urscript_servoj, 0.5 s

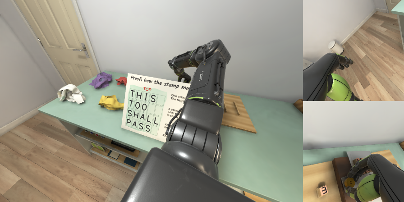R joints -3 112 -41 66 92 -68 105, 195 -800 56, 0 0 -100, -65 -76 0, 16, tips 14 30 124, 24 61 126, 6 61 125, -9 41 57, -21 41 52. L joints 90 52 -56 100 69 -97 40, 525 267 245, 0 0 -100, -100 0 0, 96, tips 15 12 123, 21 -106 124, 4 -106 125, -13 -107 122, -28 -104 102. Torso joints 328. Base. Head -60 40. Camera 63 -76 486, 38 -66 -65, -87 -50 0
servoj([-0.0579, 1.9515, -0.7145, 1.1478, 1.6089, -1.1909, 1.8316]) # right
rq_move(212) # right
set_thumb([0.014, 0.030, 0.124]) # right
set_index([0.024, 0.061, 0.126]) # right
set_middle([0.006, 0.061, 0.125]) # right
set_ring([-0.009, 0.041, 0.057]) # right
set_little([-0.021, 0.041, 0.052]) # right
servoj([1.5698, 0.9051, -0.9739, 1.7468, 1.2056, -1.6914, 0.7023]) # left
rq_move(0) # left
set_thumb([0.015, 0.012, 0.123]) # left
set_index([0.021, -0.106, 0.124]) # left
set_middle([0.004, -0.106, 0.125]) # left
set_ring([-0.013, -0.107, 0.122]) # left
set_little([-0.028, -0.104, 0.102]) # left
set_torso([0.328])
set_base([0.000, 0.000, 0.0000])
set_head([-1.0521, 0.7014])

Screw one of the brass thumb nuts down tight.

servoj([0.0411, 1.9977, -0.8406, 1.2354, 1.5899, -1.0573, 1.7267]) # right
rq_move(191) # right
set_thumb([0.014, 0.024, 0.124]) # right
set_index([0.024, 0.066, 0.126]) # right
set_middle([0.006, 0.066, 0.125]) # right
set_ring([-0.010, 0.040, 0.057]) # right
set_base([0.000, 0.000, -0.0002])
set_head([-1.0497, 0.7004])
